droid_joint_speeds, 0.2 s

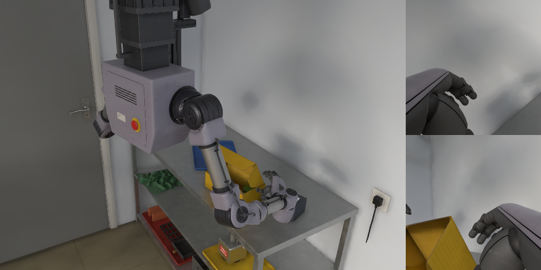R joints 0 20 81 120 -55 -60, 473 -169 1003, 21 89 -41, 78 10 62, 62, tips 15 8 125, 24 86 126, 5 86 126, -14 86 121, -36 86 110. L joints -2 38 108 85 -35 -41, 540 295 1117, 49 -44 -75, -65 39 -65, 80, tips 15 1 125, 25 -94 126, 5 -94 125, -15 -94 122, -37 -91 108. Torso joints 643. Base. Camera -677 -964 1876, 63 65 -43, 72 -69 2

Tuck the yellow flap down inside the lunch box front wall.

[-0.02, 0.01, 0.01, 0.01, 0.00, 0.00, 0.35, 0.000, 0.000, 0.000, 0.000, 0.000, 0.000, 0.000, 0.000, 0.000, 0.000, 0.000, 0.000, 0.000, 0.000, 0.000, 0.78, 0.31, -0.64, 0.92, -0.90, -0.62, 0.17, 0.000, 0.000, 0.000, 0.000, 0.000, 0.000, 0.000, 0.000, 0.000, 0.000, 0.000, 0.000, 0.000, 0.000, 0.000, 0.000, 0.000, 0.000, 0.00]
